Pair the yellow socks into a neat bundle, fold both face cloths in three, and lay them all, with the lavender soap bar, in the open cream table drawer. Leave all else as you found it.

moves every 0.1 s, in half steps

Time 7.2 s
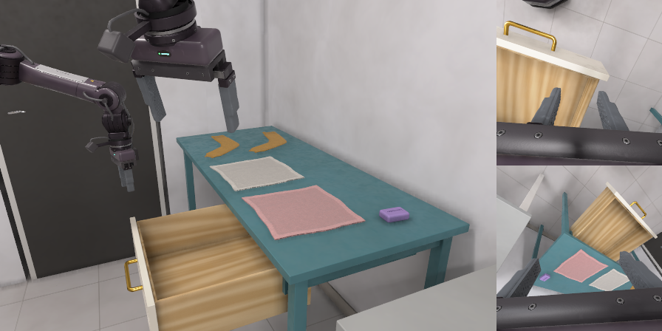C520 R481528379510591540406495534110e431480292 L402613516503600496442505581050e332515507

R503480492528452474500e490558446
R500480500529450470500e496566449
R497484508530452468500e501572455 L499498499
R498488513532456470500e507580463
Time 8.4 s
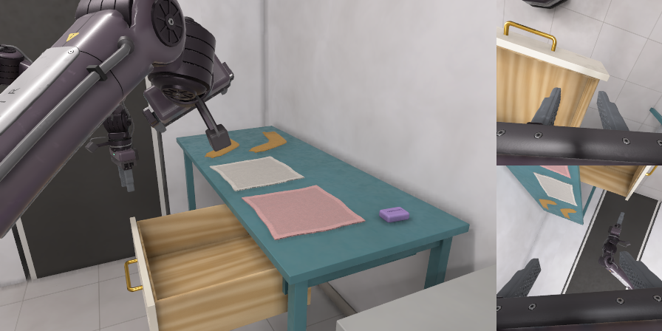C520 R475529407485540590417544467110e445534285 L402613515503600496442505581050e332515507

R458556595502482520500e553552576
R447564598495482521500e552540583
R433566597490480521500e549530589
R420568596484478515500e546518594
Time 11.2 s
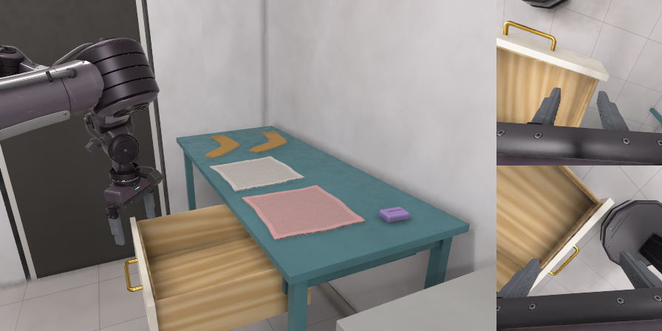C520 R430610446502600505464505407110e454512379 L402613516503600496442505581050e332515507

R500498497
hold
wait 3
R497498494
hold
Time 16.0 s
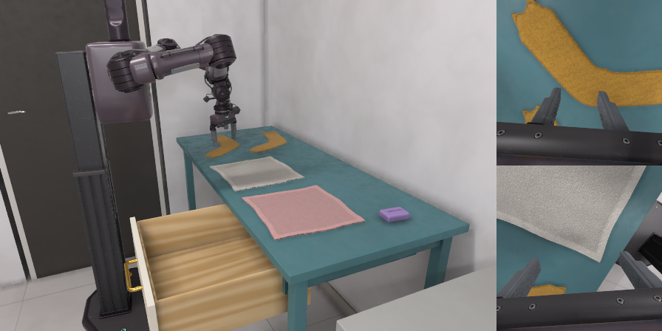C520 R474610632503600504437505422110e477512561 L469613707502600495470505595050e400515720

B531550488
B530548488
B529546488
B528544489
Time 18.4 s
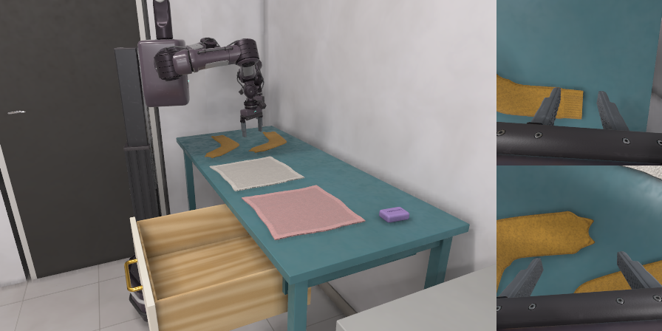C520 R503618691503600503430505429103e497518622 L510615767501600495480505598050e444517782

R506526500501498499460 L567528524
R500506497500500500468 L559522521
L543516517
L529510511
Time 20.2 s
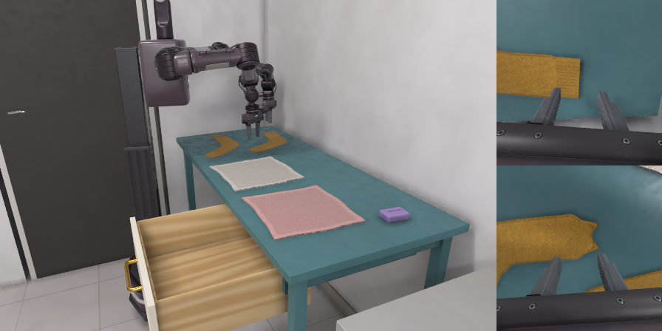C520 R504625691503600503430505428050e497521622 L527625774501600495479505598050e458523772

R505560482 L503560480
R506560483 L503558483
R500552489e497528508 L500550489
R497538494 L499536496
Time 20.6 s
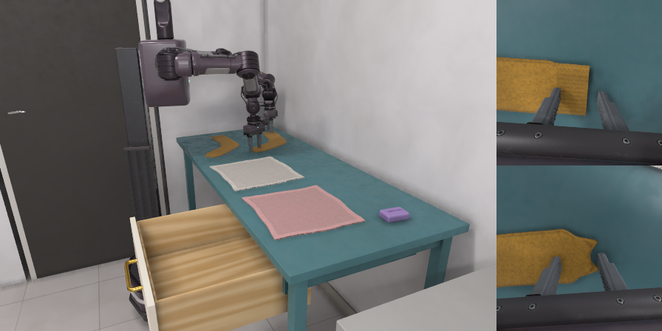C520 R506637688503600503430505428050e497528623 L529637771501600495480505598050e462531768

R496518498 L497518497
hold
hold
hold
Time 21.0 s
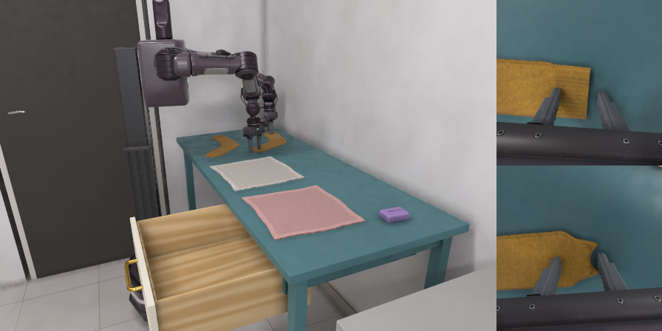C520 R506639687503600503430504428049e497529624 L529639771501600496479504598050e463533766

R503510503501500499460 L499506490500500500460
R507508510501500499460 L499504484500500500460
R512506513503500497460 L502502479497500500460
R514504514 L502500479
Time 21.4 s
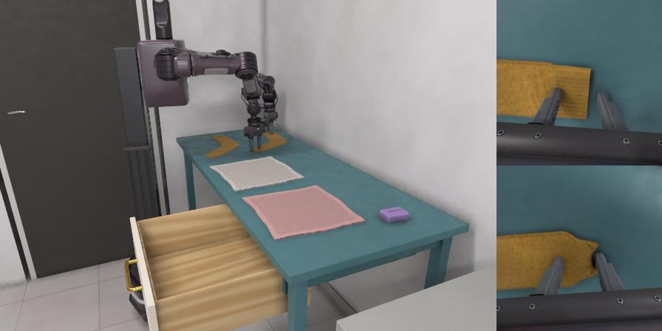C520 R506639688503600502431504428044e497529625 L529639769501600496479504598049e463533766

R511502512501500499490 L502498479497500500460
R507500507500500500490 L499496484500500500490
R504500504500500500490 L496496490500500500493
R500500500500500500490
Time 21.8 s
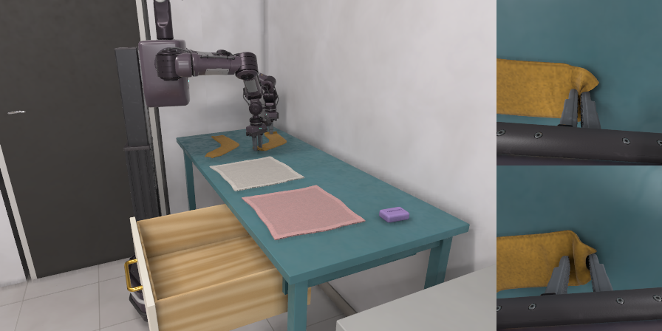C520 R509639691504600503431505428026e496530627 L530639765501600495479505598004e463532766

R499498499500500500490 L497498497500500500495
R497500497500500500492
R496500496500500500494 L497496497
R497500497500500500492
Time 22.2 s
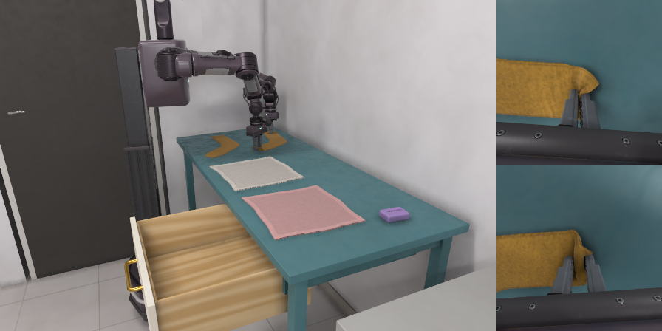C520 R509639691504600503431505428016e496529627 L530639765501600495479505598003e463532766

R497500497500500500492
R497500497500500500492
R499500496500500500495
hold
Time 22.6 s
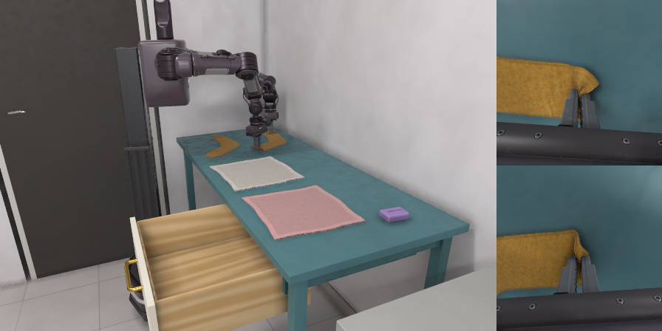C520 R509639691504600503431505428006e496529627 L530639765501600495479505598003e463532766

hold
hold
hold
hold
R499474496 L496472496
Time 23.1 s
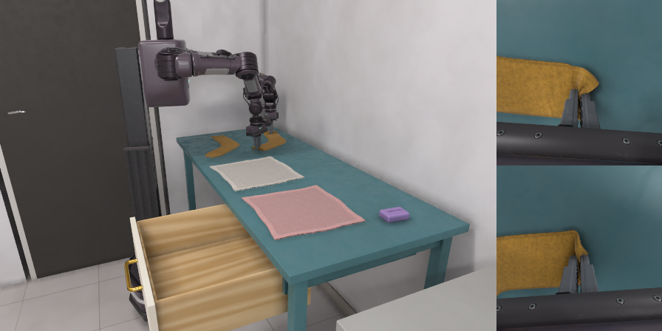C520 R509639691504600503431505428003e496529627 L530639765501600495479505598003e463532766

R497444494 L494442494
R497424491 L493422493
R496418490e502450484 L490418490
R496418482500498500500e501446477 L488418484500498500500
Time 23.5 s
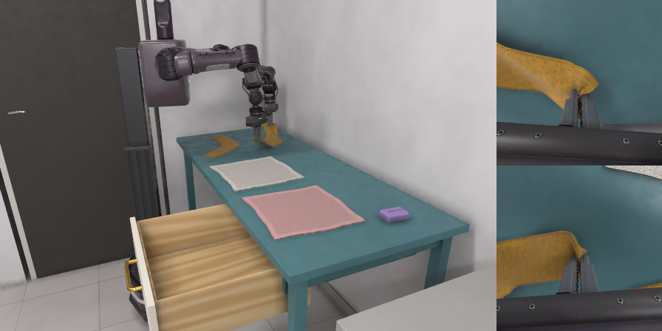C520 R509624690504600504431505428003e497520622 L529624764502600495479505598003e459524771

R495424469500496500500 L481424471501494501500
R491438447501492501500 L470438451501492501500e484470512
R489454430500488500500 L462452437500488500500e478474515
R489474433500488500500 L462472440500488500500
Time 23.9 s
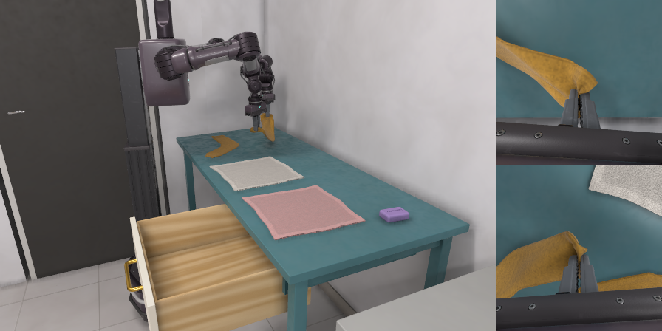C520 R508610680504600504435506424003e497510609 L523610755502600496473505596003e453516775

R490490449499492501500 L469490455499492501500
R496498473499496501500 L484496477499496501500
R499502493500498500500
hold
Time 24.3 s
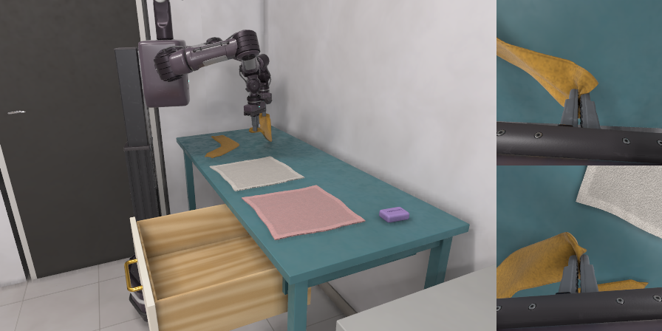C520 R507609673503600504438505421003e497509603 L519609749501600495469505595003e452516776

hold
hold
hold
B495499503
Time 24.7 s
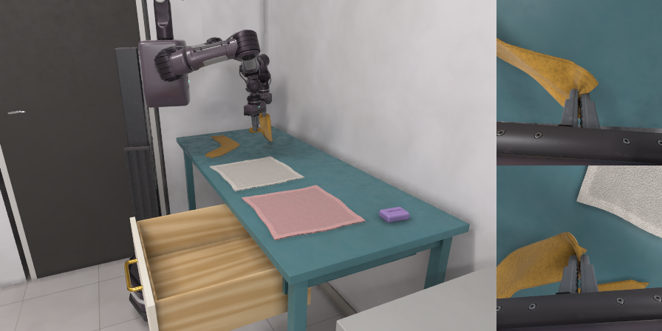C520 R507609673503600504438505421003e497509603 L519609749501600495469505595003e452516776

B482496512
B467493522
B455490529
B449489533
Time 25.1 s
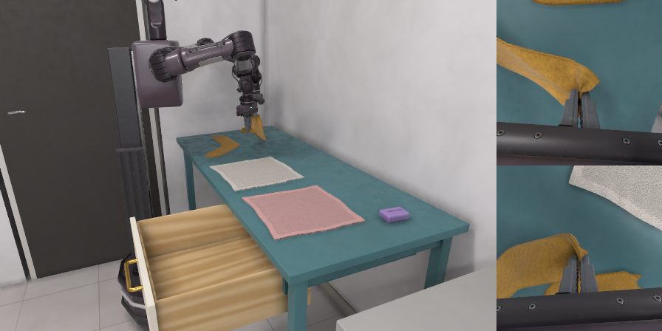C520 R494610675503600504443505418003e488509604 L502609751501600495464505593003e432516775

B448489534
B453490530
B463491524
B478494516
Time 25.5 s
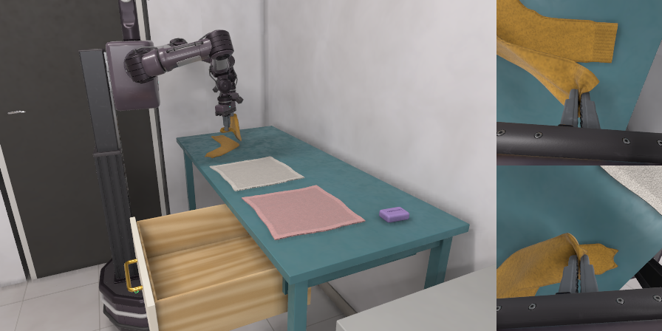C520 R473609675503600505450506413003e473509605 L474608752503600496456505590003e402516769

B493498506
hold
hold
hold
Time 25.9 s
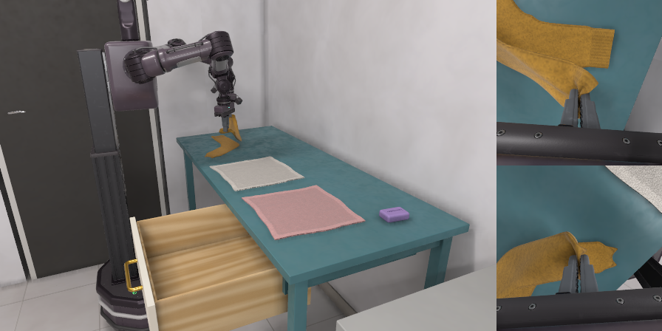C520 R471610675502600504452505413003e472509605 L471609752502600496454505589003e400516768

hold
L490492493
hold
hold
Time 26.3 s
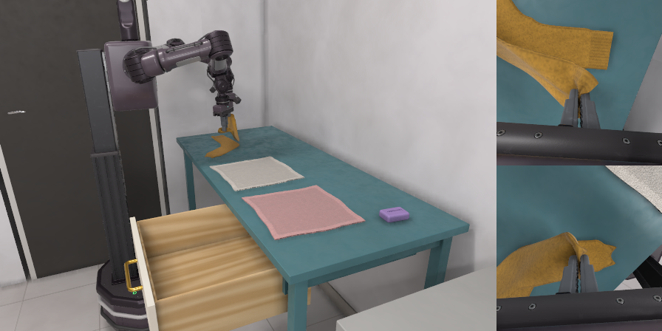C520 R470609675503600505452505412003e472509605 L470608752502600496454505589003e399516768

hold
hold
hold
hold
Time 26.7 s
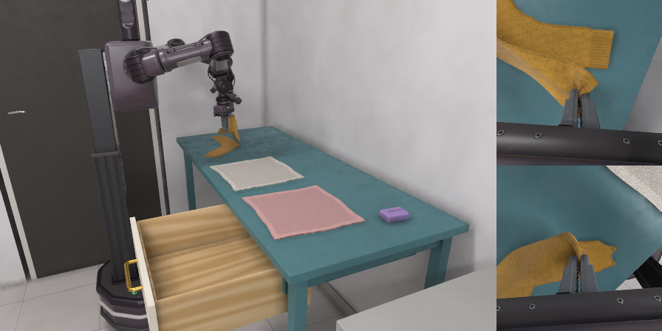C520 R470609675502600504452505412003e472509605 L470609752502600495454505589003e399516768

hold
hold
hold
hold
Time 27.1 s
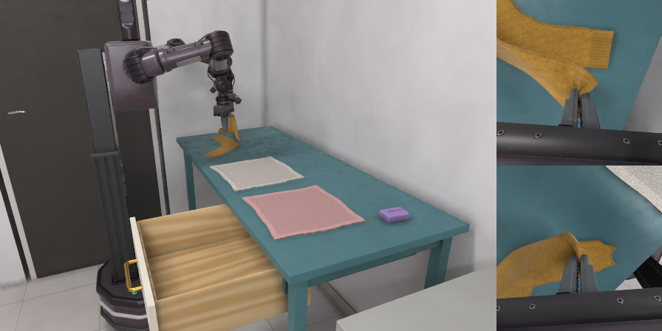C520 R470609675503600505452505412003e472509605 L470609752502600496454505589003e399516768

hold
hold
R499522496 L500522497
R499546496500502500500 L504546496
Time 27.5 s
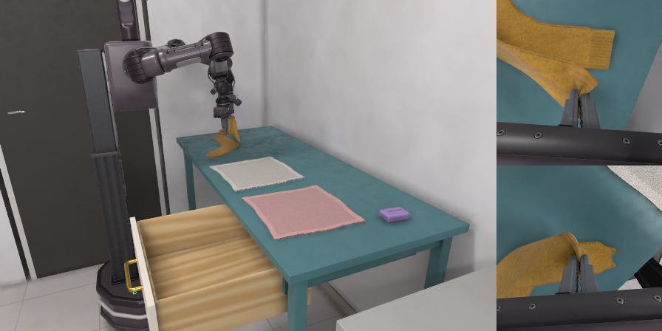C520 R470613675502600504452505413003e472510605 L470612752502600496454505589003e400517768

R499560496 L504562496500502500500
R494564494 L500564497
R482558495 L486560497
R469550496 L475550497
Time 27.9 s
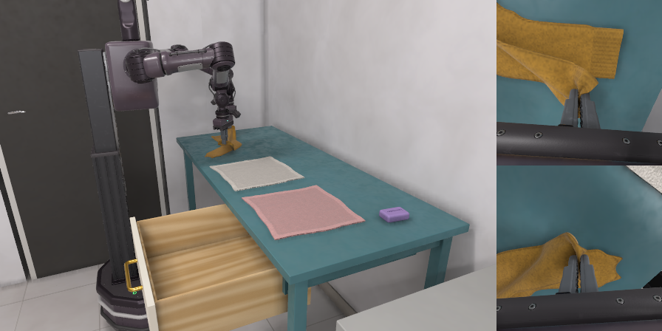C520 R468626675502600504451505413003e473519607 L469626752502600495455505589003e402524767

R459542498501502499500 L462542498e486516505
R455536499 L455536499e483510511
R458530499500500500500 L458528499
R463526499 L463524499
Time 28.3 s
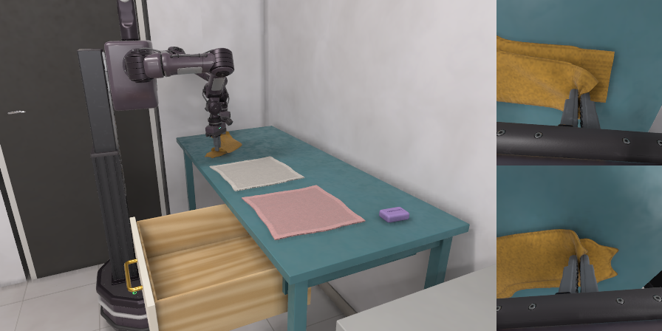C520 R459634675503600504450505413003e473525611 L460634752502600495455505589003e397527770

R469520499 L468522498
R472516496500500500540e498508513 L472516499500502500540
R480510491500500500540 L479508504500502500540
R488502487500500500540 L487500510500500500540
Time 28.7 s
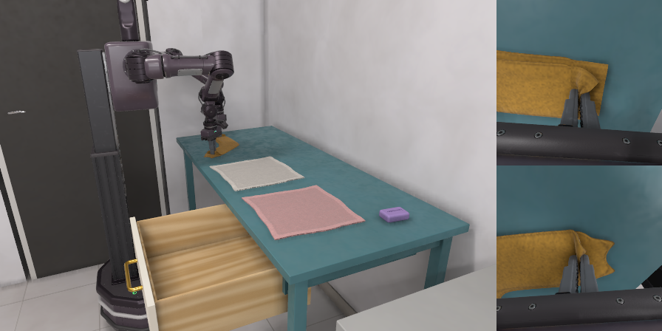C520 R454638675503600504450505413003e472527613 L456638753502600495456505590003e393528772

R490498484500500500540 L493498513500498500540
R489498483500500500540 L493498513500500500540
R492498483500500500531 L491498511500500500538
R493500484 L491498511
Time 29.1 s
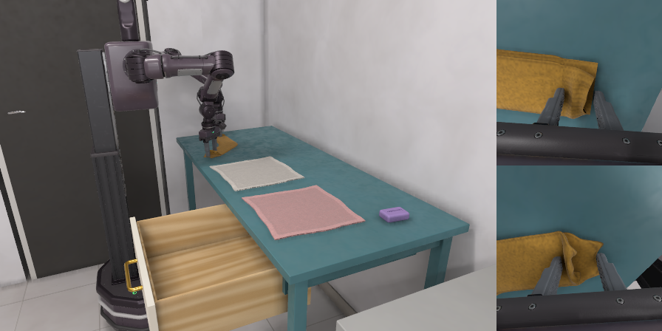C520 R452638671503600504450505413050e473527611 L454638756502600495456505589048e391528773

R495500491
L497498500
hold
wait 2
R488494478 L490492515
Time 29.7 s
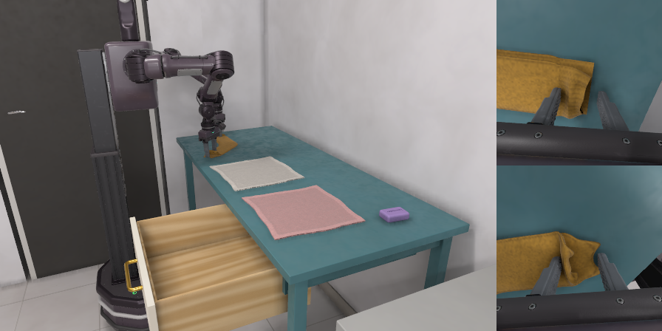C520 R451638671503600504450505413050e473527611 L453638757502600495456505589050e390528773

R477484461 L484484529500500500505e486488505
R478462463 L490464512499500499500
R489442469500502500490 L502444490497500497500
R518436452501514501500 L509444478497500497500
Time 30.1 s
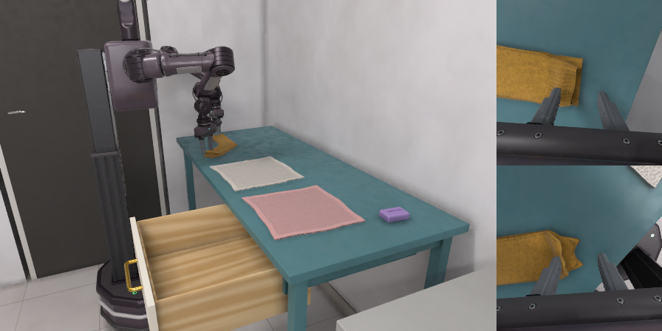C520 R448630663503600504450505414050e474522604 L452630760503600494456507589055e385525775

R550442430500528503500e498458405 L510454476
R571460413498538504500e490466391 L506474483499500501500
R582476403497544503500e481480388
R584482400497546503500e473490393
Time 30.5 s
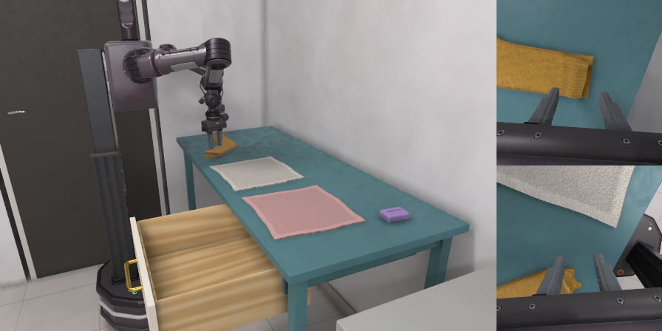C520 R462620645502600503428503431040e471515579 L454624757503600493456508589055e385523775

R586482399497546503500e467494404
R582484403497544503500e465496414
R574486410496540501500e469496436
R557488429497532500500
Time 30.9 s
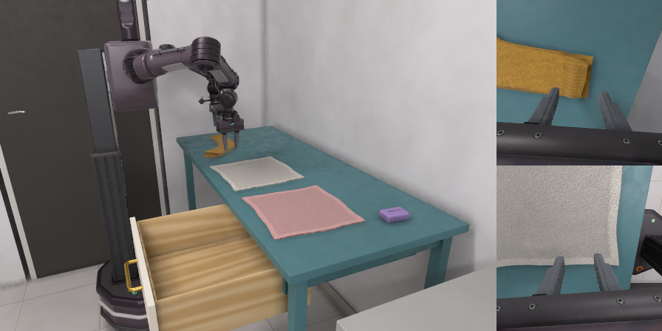C520 R481617624500600501409500459040e464514560 L453625757503600493456508589055e385523775

R539490454497522500500
R519494476
R503498494500502500500
hold
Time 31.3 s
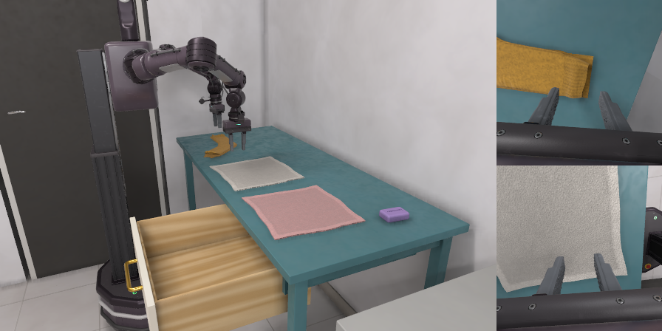C520 R486616618500600500405500468040e461514556 L454625757503600493456508589055e385523775

hold
R499498499
hold
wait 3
L494520500500504500500
